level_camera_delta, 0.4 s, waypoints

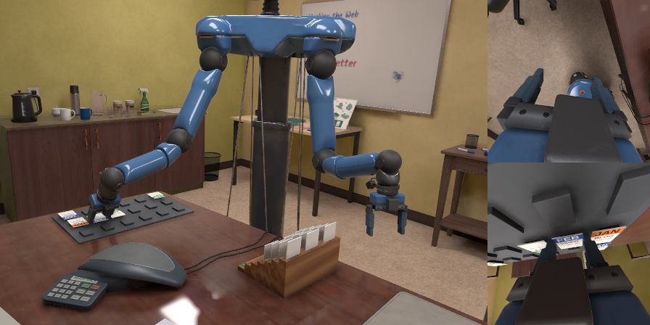R -507 570 1328, -39 80 46, -76 0 -65, 54. L 471 511 1152, 5 99 -9, -99 4 -11, 94. Base. Camera 598, 1 25 97, 100 -3 0

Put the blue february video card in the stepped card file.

R502491499500500500496 L500500500499501500500 B500500500
